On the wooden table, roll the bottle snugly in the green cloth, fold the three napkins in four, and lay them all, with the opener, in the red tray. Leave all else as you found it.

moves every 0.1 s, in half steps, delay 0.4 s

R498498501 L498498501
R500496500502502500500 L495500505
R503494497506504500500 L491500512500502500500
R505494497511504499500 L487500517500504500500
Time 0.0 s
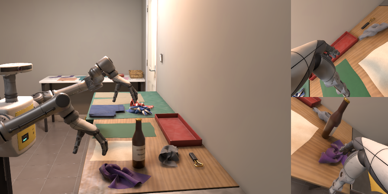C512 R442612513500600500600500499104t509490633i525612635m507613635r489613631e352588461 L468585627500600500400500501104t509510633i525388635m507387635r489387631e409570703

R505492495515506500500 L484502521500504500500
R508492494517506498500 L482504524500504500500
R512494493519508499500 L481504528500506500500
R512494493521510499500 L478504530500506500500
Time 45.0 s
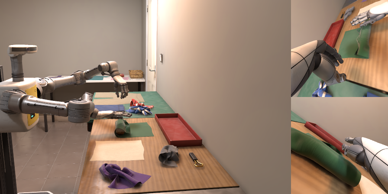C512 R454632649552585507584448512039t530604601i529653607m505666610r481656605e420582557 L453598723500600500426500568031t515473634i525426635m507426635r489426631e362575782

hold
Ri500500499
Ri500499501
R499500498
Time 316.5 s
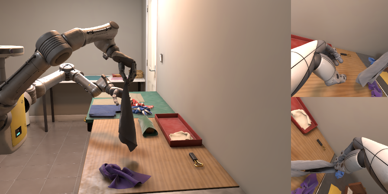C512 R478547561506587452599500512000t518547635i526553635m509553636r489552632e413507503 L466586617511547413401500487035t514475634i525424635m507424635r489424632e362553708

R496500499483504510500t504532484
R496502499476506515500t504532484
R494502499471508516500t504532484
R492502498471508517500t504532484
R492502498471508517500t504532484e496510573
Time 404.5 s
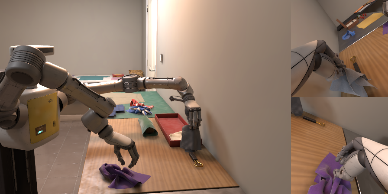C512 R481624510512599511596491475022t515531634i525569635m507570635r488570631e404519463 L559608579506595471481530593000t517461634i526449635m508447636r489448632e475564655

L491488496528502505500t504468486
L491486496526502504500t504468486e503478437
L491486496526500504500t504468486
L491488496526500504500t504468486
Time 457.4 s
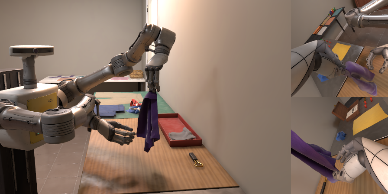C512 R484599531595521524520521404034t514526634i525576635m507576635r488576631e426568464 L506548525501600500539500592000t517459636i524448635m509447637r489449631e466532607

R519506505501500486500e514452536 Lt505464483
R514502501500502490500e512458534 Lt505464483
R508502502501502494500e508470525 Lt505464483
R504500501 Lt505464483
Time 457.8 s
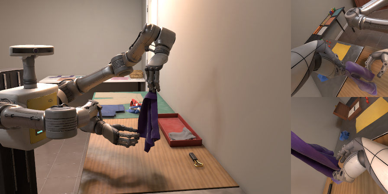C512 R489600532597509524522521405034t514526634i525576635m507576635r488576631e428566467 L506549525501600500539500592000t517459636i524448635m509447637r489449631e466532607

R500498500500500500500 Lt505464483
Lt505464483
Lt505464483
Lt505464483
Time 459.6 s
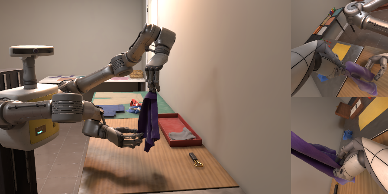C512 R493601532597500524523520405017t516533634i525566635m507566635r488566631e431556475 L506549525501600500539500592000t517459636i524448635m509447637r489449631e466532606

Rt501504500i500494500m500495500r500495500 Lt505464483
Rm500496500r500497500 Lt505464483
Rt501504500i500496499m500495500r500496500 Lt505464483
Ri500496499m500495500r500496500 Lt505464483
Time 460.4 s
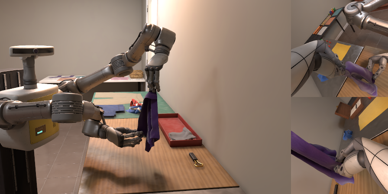C512 R493601532597500524523520405000t517541634i525554636m507554636r488554632e431556475 L506549525501600500539500592000t517459636i524448635m509447637r489449631e466532606

Rt503523491i496487495m499491496 Lt505464483
Rt504533484i494481491m498488494 Lt505464483
Rt504534484 Lt505464483
Rt504533484 Lt505464483
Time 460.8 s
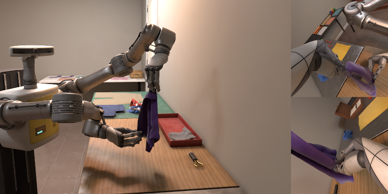C512 R493601532597500524523520405000t517541636i526554636m507554637r488552632e431556475 L506549525501600500539500592000t517459636i524448635m509447637r489449631e466532606

Rt504531485i494481491 Lt505464483
Rt504531485 Lt505464483
Rt504531485 Lt505464483
Rt504531485 Lt505464483
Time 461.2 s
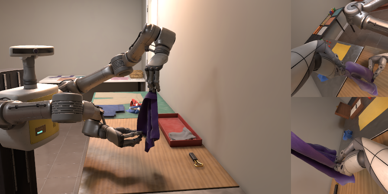C512 R493601532597500524523520405000t517544634i526553635m503549635r488551631e431556475 L506549525501600500539500592000t517459636i524448635m509447637r489449631e466532606

Rt504531485 Lt505464483
Rt504531485 Lt505464483
Rt504531485 Lt505464483
Rt504531485 L498500501500498500500t505464483
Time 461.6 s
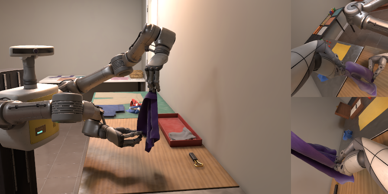C512 R493601532597500524523520405000t517544634i526553636m503549635r488551631e431556475 L506549525501600500539500592000t517459636i524448635m509447637r489449631e466532606

R495496497500496502500t504531485e494488492 L500500506500496500500t505464483
R492492490497492505500t504531485e486474488 L503502511501492502500t505464483
R489490487494490507500t504531485e480462481 L506504516501490502500t505464483
R487490484494490509500t504531485e475458475 L508504516500490502500t505464483
R486486482493488511500t504531485e468460469 L510504519500486502500t505464483
R486486480493486511500t504531485e462464462 L509506521501484502500t505464483
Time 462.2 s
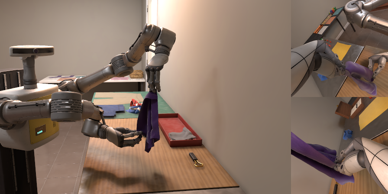C512 R492601532597502526525520405000t517544634i526553636m503549635r488551631e430555474 L507549526500600500537500593000t517459636i524448635m509447637r489449631e466532607

R487484478493484513500t504531485 L511508521501484504500t505464483
R487482476490482514500t504531485 L511508521499482504500t505464483
R485482476488482514500t504530485 L512508526499478504500t505464483
R487478476486480515500t504530485e438468450 L510508527501478504500t505464483
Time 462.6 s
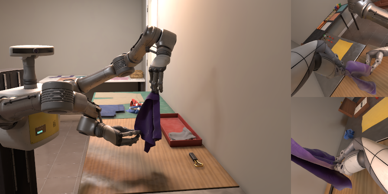C512 R490599528594510534532518407000t518545634i526554636m503549635r488551631e425546470 L509550529498600501528500596000t517459636i524448635m509447637r489449631e468533612

R490476475485480517500t504530485e431468448 L507510529501476504500t505464483
R492474473484478516500t504530486 L505512528499474504500t505464483
R496474474483478518500t504530486 L503512530499472504500t505464483
R501474478483478518500t503530486 L499512529500472506500t505464483
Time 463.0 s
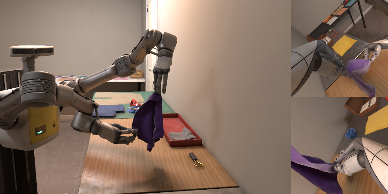C512 R487596524587522545542515411000t518545634i526554636m503549635r488551631e414538460 L513552534495600501513500599000t517459636i524448635m509447637r489449631e470534619

R503472478481476518500t503529485 L495512528500470506500t505464483
R505472479479474517500t503529485 L493512527499468506500t505464483
R505470479479474517500t503529486 L491512529499468506500t505464483e491494551
R505470481479476517500t503528486 L489512528497468505500t505464483
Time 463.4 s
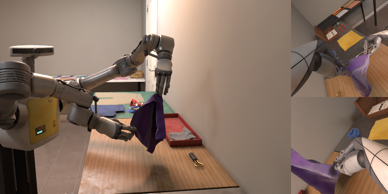C512 R486592518574539554555511417000t518546634i526555636m503549635r488551631e398529451 L514555540491600500493500600000t517459636i524448635m509447637r489449631e471535630

R506470483477476517500t503528486e472446528 L487512526497466505500t505464483
R508468484475476516500t503528486e481456526 L489514526497466505500t505464483
R508466485476478515500t503528486e489478512 L490514524496468507500t505464483
R507468489476482515500t503528486e498498500 L489514518496470507500t505464483
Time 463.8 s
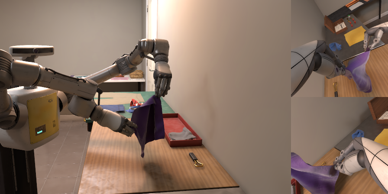C512 R486587514557556559568508427000t518547634i526555636m503549635r488551631e386521449 L513558545487599496470499595000t517459636i524448635m509447637r489449631e469535642

R506472493474486514500t503528486 L490514514496470507500t505464483
R505472497472486514500t503528486 L490514514496472507500t505464483
R504470501472486512500t503528486 L490514516494472507500t505464483
R503470503470488511500t503528486 L488514514492472506500t505464483
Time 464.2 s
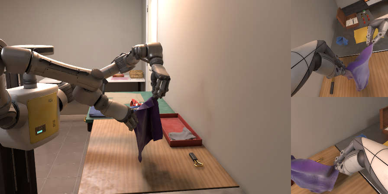C512 R488580510540573556578505438000t518547633i526555636m503549635r488551631e380512453 L511562550484598490447500585000t517459636i524448635m509447637r489449631e467533653

R504470501469488509500t503527486 L489514512490472508500t505464483
R506470501471488509500t503527486 L489516512490474508500t505464483
R505472503472488512500t503527486 L489518510490476508500t505464483
R505474503474490512500t503527487 L490516508490478508500t505464483
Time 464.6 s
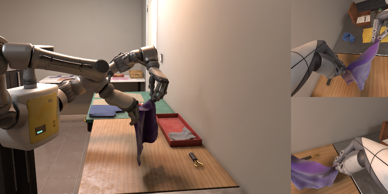C512 R489575508527586543584501445000t518548633i526555636m503549635r488551631e381511455 L509565553482597483429499571000t517459636i524448635m509447636r489449631e464533659

R503482503484494508500t503526487 L492510506493486504500t505464483e495502511
Rt503526487 L495502503498494501500t505464484e498496501
Rt503526487 Lt505464484
Rt503526487 Lt505464483
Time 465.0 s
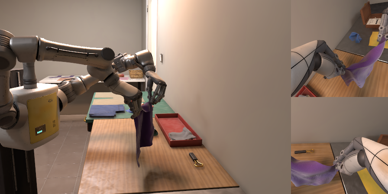C512 R490569508516596525588498453000t518548633i526556636m503549635r488551631e385507460 L507569555480594471417500556000t517459636i524448635m509448636r489449631e462534666

Rt503526487 Lt505464483
Rt503526487 Lt505464483
Rt503526487 L500498500t505464483
Rt503526487 Lt505464483
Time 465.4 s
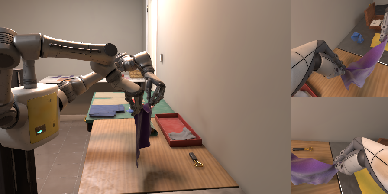C512 R490568508513597521589498455000t518548633i526556636m503549635r488551631e387506463 L506570555480593468415499552000t517459636i524448635m509448636r489449631e461533667

Rt503526487 Lt505464483
Rt503526487 Lt505464483
Rt503526487 Lt505464483
Rt503526487 Lt505464483
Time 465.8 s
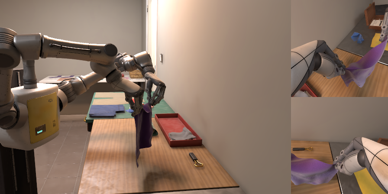C512 R490568508513597521589498455000t518548633i526556636m503549635r488551631e387506463 L507570555480593469415499552000t517459636i524448635m509448636r489449631e461533667

Rt503526487 Lt505464483
Rt503526487 Lt505464483
Rt503526487 Lt505464483
Rt503526487 Lt505464483
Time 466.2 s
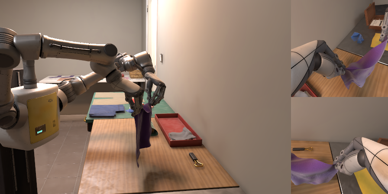C512 R490568508513597521589498455000t518548633i526556636m503549635r488551631e387506463 L507570555480593469415499552000t517459636i524448635m509448636r489449631e461533667

Rt503526487 Lt505464483
R498494500498500501500t503526487 L498502500498498500500t505464483
R500486500490498508500t503526487 L493508502493490502500t505464483
R503478503482496514500t503526487 L489514503488484505500t505464483
R502476507479498517500t503526487e532484547 L489518503485484509500t505464484
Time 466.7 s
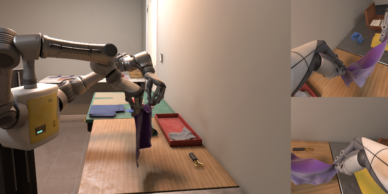C512 R490568508513597521589498455000t518548633i526556636m503549635r488551631e387506463 L507570555480593469415499552000t517459636i524448635m509448636r489449631e461533667

R502476507479502519500t503526487 L489520501484486508500t505464484
R500478506479504519500t503526487 L490518498484488506500t505464483
R501478504477506517500t503526487 L489520493482488508500t505464483
R501480504477506517500t503526487 L490520491482486508500t505464483
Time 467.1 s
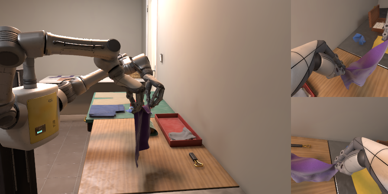C512 R490565508506599512590500456000t518549633i526556636m503549635r488551631e389505466 L505572555480590462411500545000t517459636i524448635m509448636r489449631e461535669

R500482506475506516500t503526487 L490520491480486507500t505464483
R500482506476506515500t503526487 L490520491480488505500t505464483
R500482506478506515500t503526487 L490520491480490505500t505464483
R500484506477506517500t503526487 L488518489480492505500t505464483
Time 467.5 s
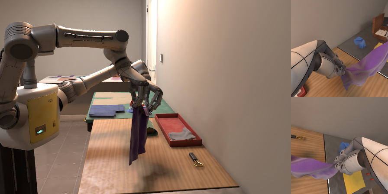C512 R491560508491600496588506453000t518549633i526556636m503549635r488551631e395501477 L504577553480583448407499536000t517459636i524448635m509448636r489449631e461539674

R500486506477506517500t503526487 L489516487480494505500t505464483
R500486506480506516500t503526487 L489516487483496504500t505464483
R499486506482506516500t503526487 L491516487483496504500t505464483
R499486504484506516500t503526487 L491514487483494504500t505464483
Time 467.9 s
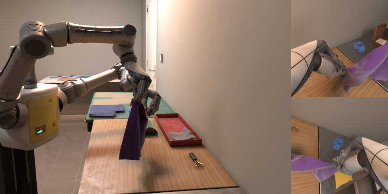C512 R491556509478596480585508447000t518549633i526557636m503549634r488551631e402499489 L502581551481574435404500528000t517459636i524448635m509448636r489449631e461546677

R499488504485506517500t503526487 L489512487483494504500t505464483e508540500
R499490506488504516500t503526487 L491512487485496502500t505464483e508540500
R499492506488504514500t503526487 L491510487487496503500t505464483
R499492504489506512500t503526487 L491508487487496503500t505464483
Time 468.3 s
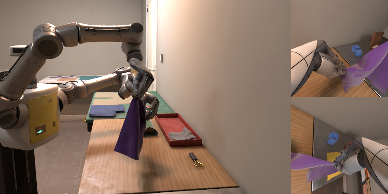C512 R491553510465588468581511442000t518549633i526557636m503548634r488551631e408500501 L500584548481564425403500524000t517459636i524448635m509448636r489449631e463555679

R499492504489506512500t503526487 L493508488489496501500t505464483
R499494504491504510500t503526487 L494508490489496501500t505464483
R499496504492504508500t503526487 L492506490489496501500t505464483
R497494503492504508500t503526487 L492504490491498502500t505464483
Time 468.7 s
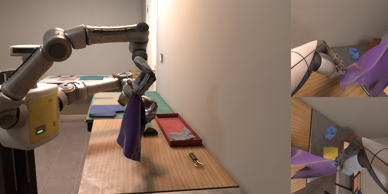C512 R491551511454580462577515438000t518549633i526557637m503548634r488551631e414504510 L499587545483555418402500520000t517459636i524448635m509448636r489449631e465564679

R498494501494504509500t503526487 L494504490493498502500t505464483
R498496501494504507500t503526487 L494504492494498500500t505464483
R498496501497502505500t503526487 L496502493494498500500t505464483
R496498501t503526487 Lt505464483
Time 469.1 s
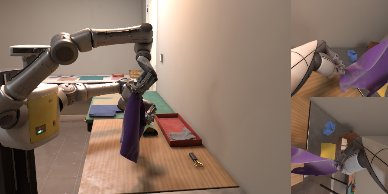C512 R491550512447574459573516434000t518549633i526557637m503548634r488551631e418508516 L498588543484548414402500518000t517459636i524448635m509448636r489449631e466572678

Rt503525487 Lt505464483
Rt503526487 Lt505464483
Rt503526487 L496498499t505464483
Rt503526487 Lt505464483
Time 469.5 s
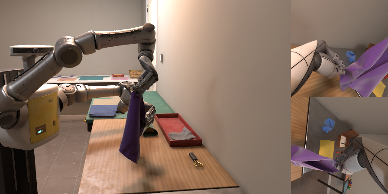C512 R491549513442570458571518432000t518549633i526557637m503549634r488551631e421511520 L497589542485544411401499516000t517459636i524448635m509448636r489449631e467578677

Rt503526487 Lt505464483
R497498497t503526487 L497498497t505464483
R495498495t503526487 Lt505464483
Rt503526487 L497498497t505464483
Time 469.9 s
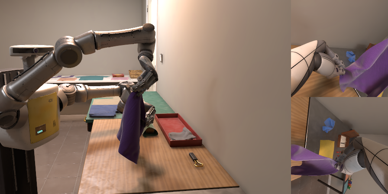C512 R491549513442570458571518432000t518549633i526557637m503548634r488551631e421511520 L497589542485544411401499516000t517459636i524448635m509448636r489449631e467578677

Rt503526487 Lt505464483
R496500499t503526487 Lt505464483
Rt503526487 Lt505464483
Rt503526487 Lt505464483
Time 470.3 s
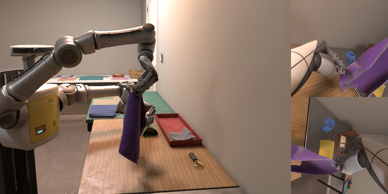C512 R491549513442570458571518432000t518549633i526557637m503548634r488551631e421511520 L497589542485544411401499516000t517459636i524448635m509448636r489449631e467578677

Rt503526487 Lt505464483
Rt503526487 Lt505464483
Rt503526487 Lt505464483
Rt503526487 Lt505464483
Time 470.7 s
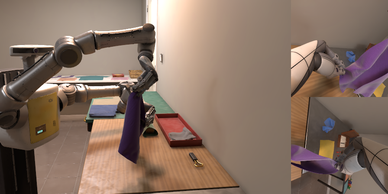C512 R491549513442570458571518432000t518549633i526557637m503548634r488551631e421511520 L497589542485544411401499516000t517459636i524448635m509448636r489449631e467578677

Rt503526487 Lt505464483
Rt503526487 Lt505464483
Rt503526487 Lt505464483
Rt503526487 Lt505464483
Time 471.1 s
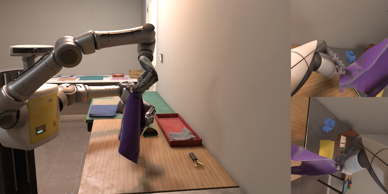C512 R491549513442570458571518432000t518549633i526557637m503548634r488551631e421511520 L497589542485544411401499516000t517459636i524448635m509448636r489449631e467578677

Rt503526487 Lt505464483
Rt503526487 Lt505464483
Rt503526487 Lt505464483
Rt503526487 Lt505464483
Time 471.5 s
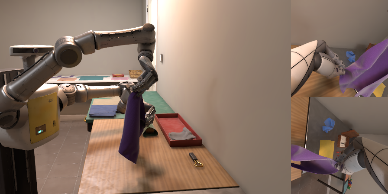C512 R491549513442570458571518432000t518549633i526557637m503548634r488551631e421511520 L497589542485544411401499516000t517459636i524448635m509448636r489449631e467578677

Rt503526487 Lt505464483
Rt503526487 Lt505464483
Rt503526487 Lt505464483
Rt503526487 Lt505464483
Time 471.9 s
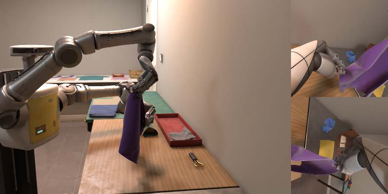C512 R491549513442570458571518432000t518549633i526557637m503548634r488551631e421511520 L497589542485544411401499516000t517459636i524448635m509448636r489449631e467578677

Rt503526487 Lt505464483
Rt503526487 Lt505464483
Rt503526487 Lt505464483
Rt503526487 Lt505464483
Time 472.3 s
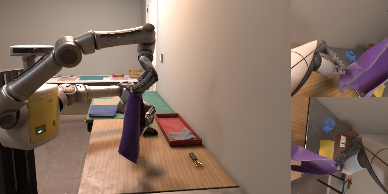C512 R491549513442570458571518432000t518549633i526557637m503548634r488551631e421511520 L497589542485544411401499516000t517459636i524448635m509448636r489449631e467578677

Rt503526487 Lt505464483
Rt503526487 Lt505464483
Rt503526487 Lt505464483
Rt503526487 Lt505464483
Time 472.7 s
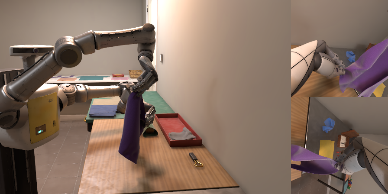C512 R491549513442570458571518432000t518549633i526557637m503548634r488551631e421511520 L497589542485544411401499516000t517459636i524448635m509448636r489449631e467578677

Rt503526487 Lt505464483
Rt503526487 Lt505464483
Rt503526487 Lt505464484i496517492
Rt503526487 L498500500t503472488i498510496m497505496r500495501
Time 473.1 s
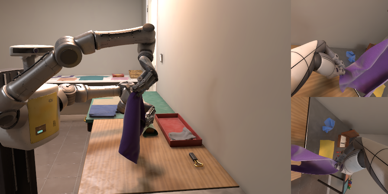C512 R491549513442570458571518432000t518549633i526557637m503548634r488551631e421511520 L497589542485544411401499516000t517459636i524448635m509448636r489449631e467578677

Rt503526487 L498500501t500493495i500494500m499491499r499485502
Rt503526487 L499500504t498513499i501480501m500483500r500481500
Rt503526487 L499502506t497517499i501477500m499482500r500481499
Rt503526487 L499504506500500498500t496522501i500477501m499487500r500489499
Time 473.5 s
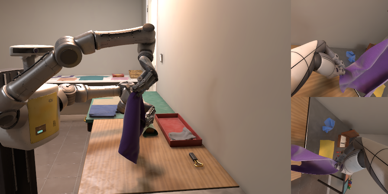C512 R491549513442570458571518432000t518549633i526557637m503548634r488551631e421511520 L497589542485544411401499516000t517459636i524448635m509448636r489449631e467578677

Rt503526487 L500504506t499509500i499491500m499492499r500494500
Rt503526487 L500504506t500501500i499498500
Rt503526487 L500504508i500501500m500498500
Rt503526487 L500504508
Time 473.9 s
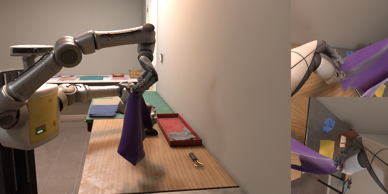C512 R491549513442570458571518432000t518549633i526557637m503548634r488551631e421511520 L498590543485544411401499516026t515471634i526428635m507430636r489427631e466579678

Rt503526487 L500506508
Rt503526487 L501506511
Rt503526487 L501506511
Rt503526487 L500504508
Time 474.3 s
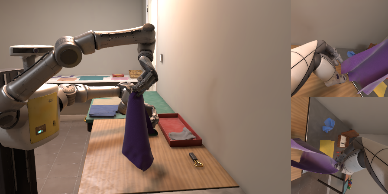C512 R491549513442570458571518432000t518549633i526557637m503548634r488551631e421511520 L498591545485544411401500516035t514475634i525424635m506424635r489424631e465579680

Rt503526487 L500504506
Rt503526487 L500504506500502498500
Rt503526487 L499502504
Rt503526487 L498500501
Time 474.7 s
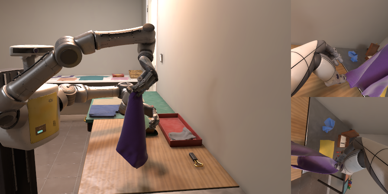C512 R491549513442570458571518432000t518549633i526557637m503548634r488551631e421511520 L499593547485544411401500516035t514475634i525424635m506424635r489424631e464580682

Rt503526487
Rt503526487
Rt503526487
Rt503526487
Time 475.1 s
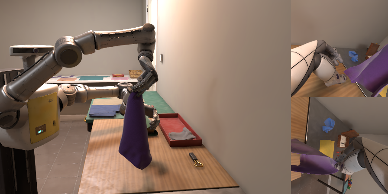C512 R491549513442570458571518432000t518549633i526557637m503548634r488551631e421511520 L500594548485544411401501517035t514475634i525424635m506424635r489424631e463581683

Rt503526487
Rt503526487
Rt503526487
Rt503526487
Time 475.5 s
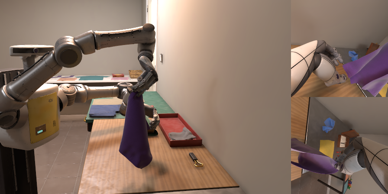C512 R491549513442570458571518432000t518549633i526557637m503548634r488551631e421511520 L500594549485544412401501517035t514475634i525424635m506424635r489424631e463581683

Rt503526487
Rt503526487
Rt503526487
Rt503526487
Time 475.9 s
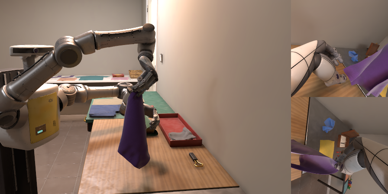C512 R491549513442570458571518432000t518549633i526557637m503548634r488551631e421511520 L500594549485544412402501517035t514475634i525424635m506424635r489424631e463581683

Rt503526487
Rt503526487
Rt503526487
Rt503526487
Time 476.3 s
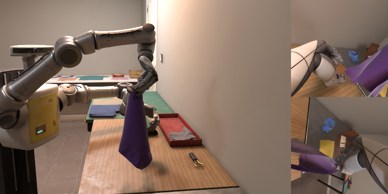C512 R491549513442570458571518432000t518549633i526557637m503548634r488551631e421511520 L500594549485544412402501517035t514475634i525424635m506424635r489424631e463581683

Rt503526487
Rt503526487
Rt503526487
Rt503526487
